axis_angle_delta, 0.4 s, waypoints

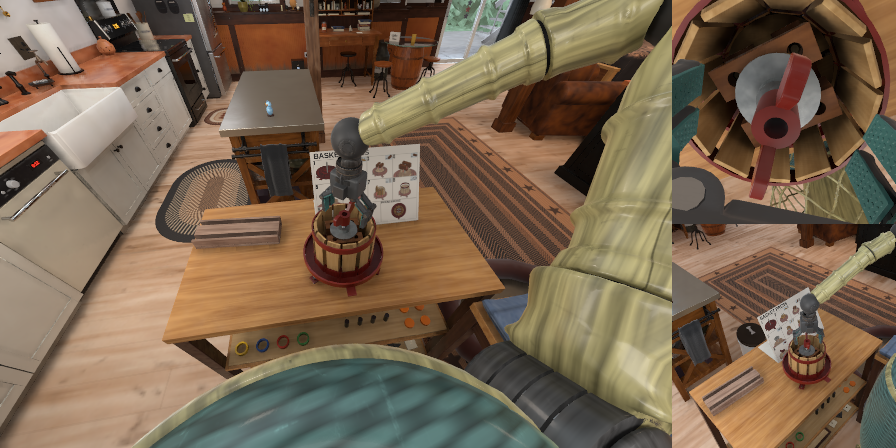R 584 -220 229, 1 0 -100, -79 -61 -1, 112. Base. Camera 127 -26 706, 65 -23 -72, -33 -94 0

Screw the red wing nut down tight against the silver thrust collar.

position: -0.5 -7.5 0.5; rotation: -0.01 0.00 1.00 6.0
base: 0.0 0.0 0.0
